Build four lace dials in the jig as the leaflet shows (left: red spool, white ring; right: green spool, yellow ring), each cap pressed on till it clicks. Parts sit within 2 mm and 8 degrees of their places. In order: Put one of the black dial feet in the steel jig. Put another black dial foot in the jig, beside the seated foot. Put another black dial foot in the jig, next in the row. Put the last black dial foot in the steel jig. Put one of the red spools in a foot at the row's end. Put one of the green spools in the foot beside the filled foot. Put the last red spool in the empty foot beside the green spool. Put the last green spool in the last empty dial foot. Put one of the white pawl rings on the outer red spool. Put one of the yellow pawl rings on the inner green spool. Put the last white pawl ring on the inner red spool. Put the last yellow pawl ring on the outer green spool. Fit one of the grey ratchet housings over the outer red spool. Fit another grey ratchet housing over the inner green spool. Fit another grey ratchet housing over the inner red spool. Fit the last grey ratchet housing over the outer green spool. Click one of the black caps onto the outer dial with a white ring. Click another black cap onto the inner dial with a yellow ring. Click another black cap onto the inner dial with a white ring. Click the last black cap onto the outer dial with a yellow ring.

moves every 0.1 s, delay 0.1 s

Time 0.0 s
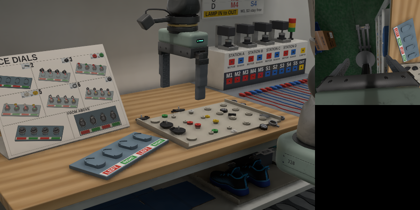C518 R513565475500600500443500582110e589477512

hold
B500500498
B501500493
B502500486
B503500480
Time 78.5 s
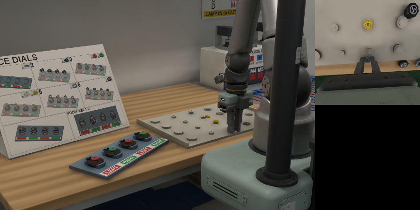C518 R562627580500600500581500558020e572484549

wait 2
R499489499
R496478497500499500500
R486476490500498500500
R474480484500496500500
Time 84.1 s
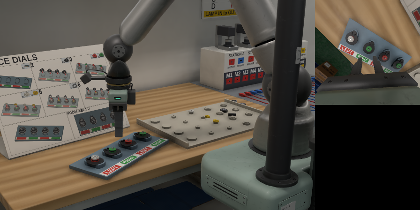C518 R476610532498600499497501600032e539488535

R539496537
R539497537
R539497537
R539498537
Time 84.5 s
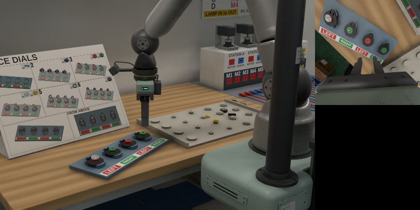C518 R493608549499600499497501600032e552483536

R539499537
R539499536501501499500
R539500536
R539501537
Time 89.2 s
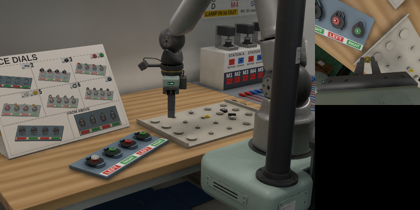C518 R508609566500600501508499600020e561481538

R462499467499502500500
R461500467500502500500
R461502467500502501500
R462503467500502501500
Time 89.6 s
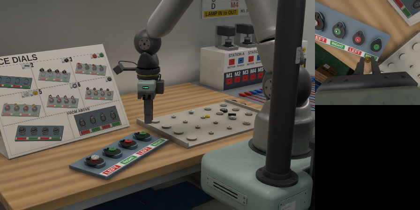C518 R491609551501600500511500599020e552483537

R462504467500502500500e474511501
R462506468500502500500e472512501
R467510472500502501500
R473512476500502501500
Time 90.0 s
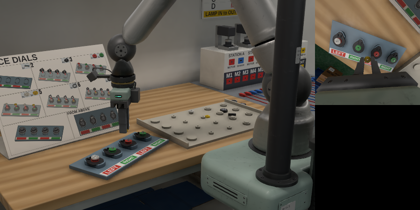C518 R473612536500600501515499599020e536489536

R483514486
R493515495
R499511499
R500506499
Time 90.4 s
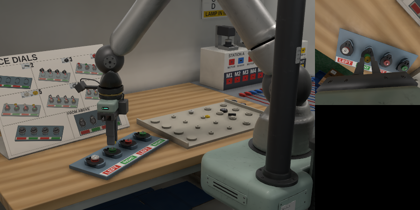C518 R468618532500600500516500599020e530492536

R500503500
hold
R500500500
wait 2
R500501500500501500500
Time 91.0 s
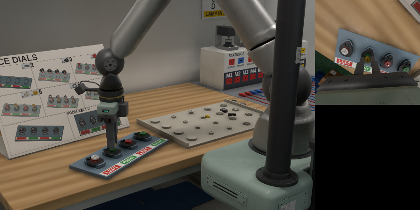C518 R468619532500600501516500599020e529493536

R500503500500502500500
R500505500
R501505500
R501505500
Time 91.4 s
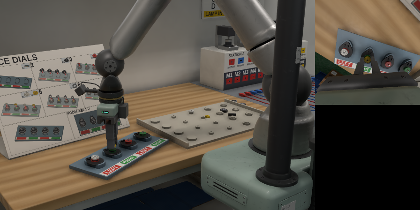C518 R468620532500600500518500598020e529494536

R500503500
R500502500
hold
hold
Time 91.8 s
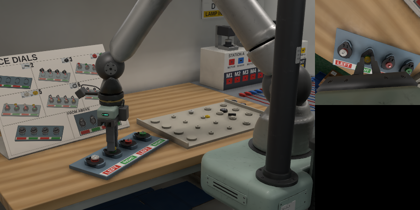C518 R468621532499600500518500598020e528494536

R500501500500500500510
hold
R500500500
hold
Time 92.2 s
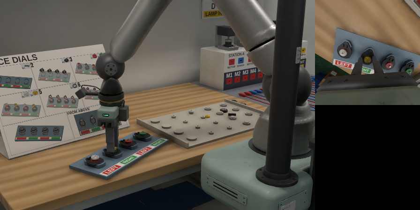C518 R469622532500600500518500598030e528494536

R500495500
R500485501
R504478507
R512479519
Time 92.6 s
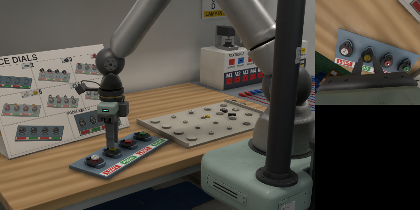C518 R469617532499600501518500598030e530493536

R520483531
R525487539
R528490544500501499500
R529493546
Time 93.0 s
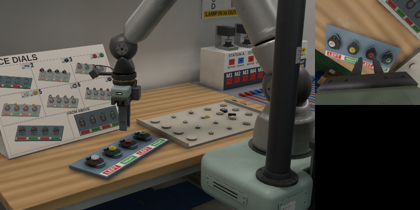C518 R480610549500600500518500598030e543487539

R529494547
R530496546
R530497546
R530498546
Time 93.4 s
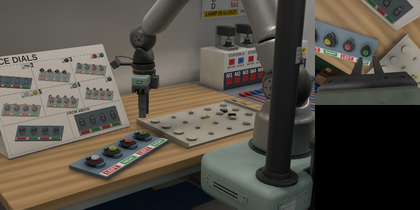C518 R493608570500600500518500598030e552485544

R529499546500501500500
R529499546
R529500547
R530501547
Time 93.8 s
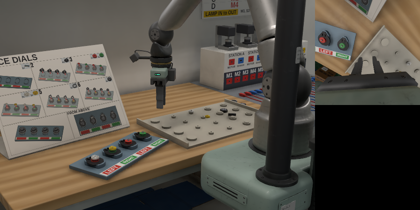C518 R505607588500600500519500598030e557486548

R529502546
R529503546e516510522
R529505546
R530506546500501500500
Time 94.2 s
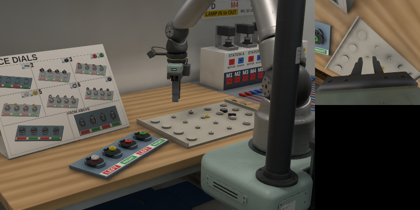C518 R519609611500600500519500598030e566491560

R528508543
R524511537
R517514527
R509515515
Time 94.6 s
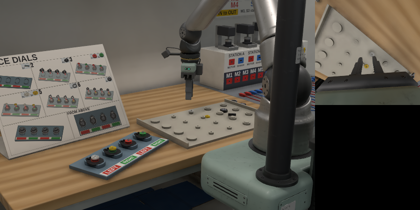C518 R530613626500600499520501598030e570497569

R503514506
R501510501
R500505500
hold
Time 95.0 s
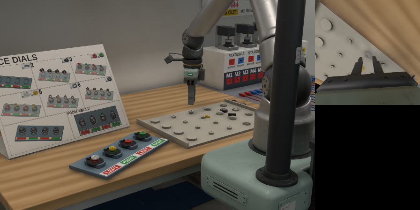C518 R531618628500600500520500598030e570500572

hold
R500508499
R500515499
R500516500
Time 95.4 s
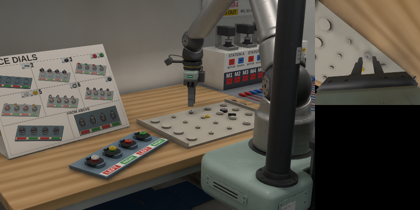C518 R531621628500600500520500598030e569501573

R500513500
R500509500
R500505501
hold
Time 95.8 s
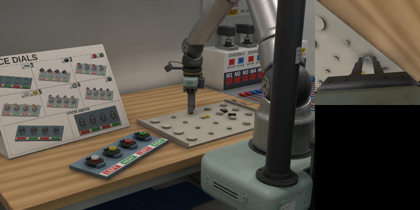C518 R531625628500600500520500598030e568503575

hold
R500500500500500500482
hold
hold
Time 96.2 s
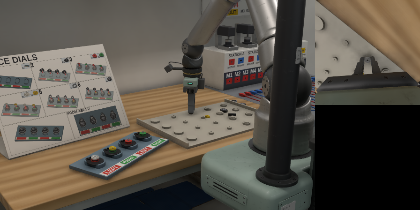C518 R531625628500600500520500598020e568503575

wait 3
R499489499
R498478496
R492475486
R484478474500499500500
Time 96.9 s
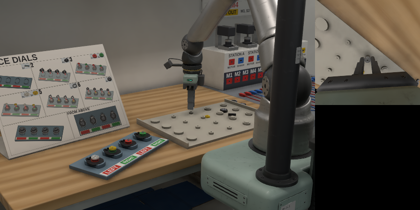C518 R530619627500600500520500598020e568499571

R477482465
R474487460500498500500
R473491458499497500500
R473492457499497500500
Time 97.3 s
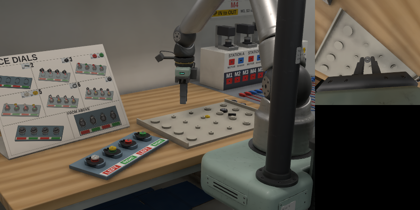C518 R521613613500600501518499598020e565493562

R472493456500498500500
R472495456500498500500
R473497457500497500500
R473498458499497500500
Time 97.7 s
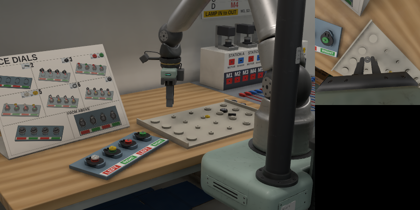C518 R509610594500600501514499599020e560488553

R472498457499497500500
R472499456500497500500
R473500457500497500500
R473502457
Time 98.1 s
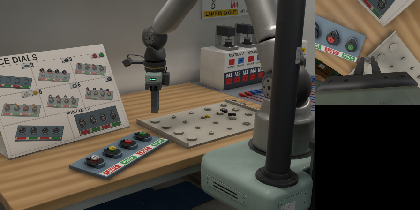C518 R496609575500600501510499600020e554486546

R472504457499498500500
R473506457500497500500
R477510463500497500500e481506497
R481513470
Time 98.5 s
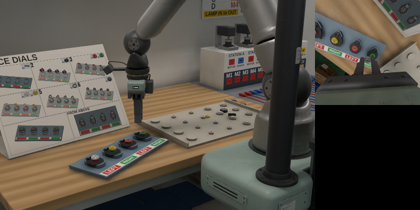C518 R483611554500600501506499600020e543488541

R488515483499499501500
R495515492
R499511498
R500507500
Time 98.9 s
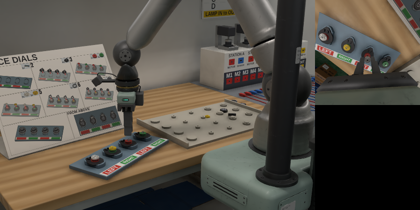C518 R479617548500600500504500600020e539490542

hold
hold
hold
R500501500
R500502500
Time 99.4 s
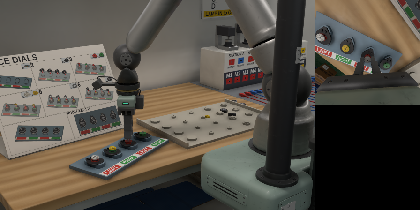C518 R479619548500600500504500600020e538491543

R500503500
R500505500
R500506500
R500504500
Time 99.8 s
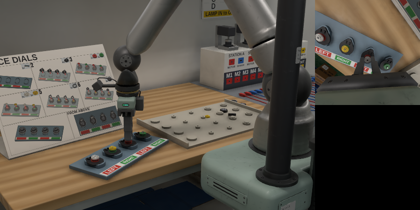C518 R479620548500600500504500600020e537492543

R500502500
hold
hold
R500501500500500500510
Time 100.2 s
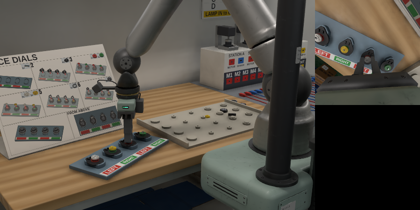C518 R479621547500600500504500600020e536492543

hold
R500500500
hold
R500499500
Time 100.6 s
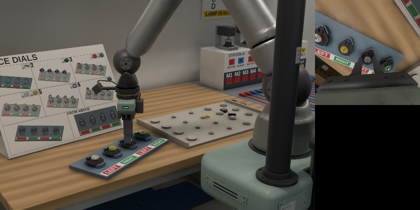C518 R479621547500600500504500600030e536492543

R501491501
R502480502
R510477510
R519481522500498500500
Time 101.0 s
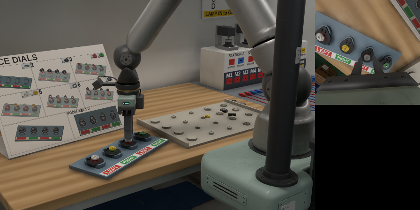C518 R479617548500600500504500600030e539490542

R528486531500497500500
R532490535500496500500
R534493537500495500500
R534495538500495500500
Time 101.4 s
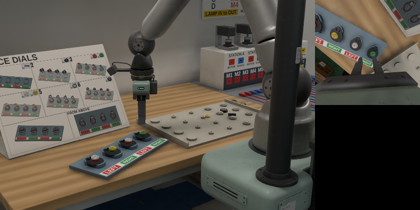C518 R490610560499600500500500600030e550486543

R535497537500495499500
R535498537500495499500
R534498538501495500500
R534499538501494500500
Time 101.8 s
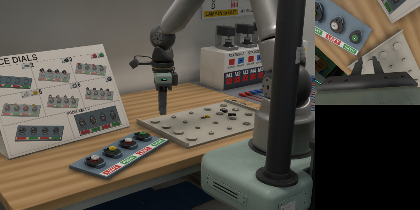C518 R506609576500600499492501600030e560484546

R535501538500494500500
R535502538500495499500
R535503538500495499500
R534504537501495500500
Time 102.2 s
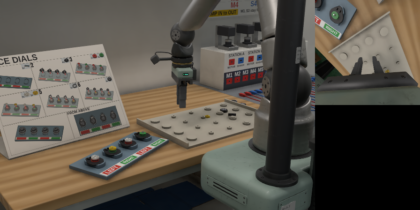C518 R521609593500600500484500599030e568485551

R534506537501495500500e520509518
R534508537500494500500e520511521
R530511534500495500500e516512520
R525513528501496500500
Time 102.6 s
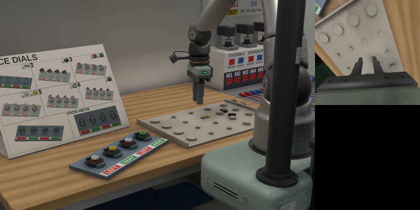C518 R538612611500600500474500597030e578491561

R516515517
R507516508500499500500
R501512502
R500507500
